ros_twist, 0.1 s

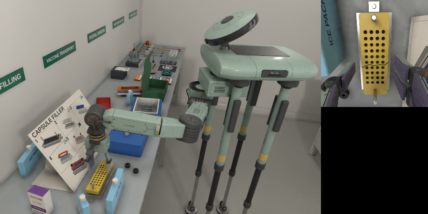R 715 322 92, -1 0 -100, 96 -28 0, 64. Base. Camera 585 1128 820, -12 -87 -48, -99 10 6

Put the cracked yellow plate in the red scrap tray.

twist: {linear: {x: 0.000, y: -0.004, z: -0.105}, angular: {x: 0.00, y: 0.00, z: 0.00}}
gripper: {position: 0.064}
cmd_vel: {linear: {x: 0.000, y: 0.000}, angular: {z: 0.00}}
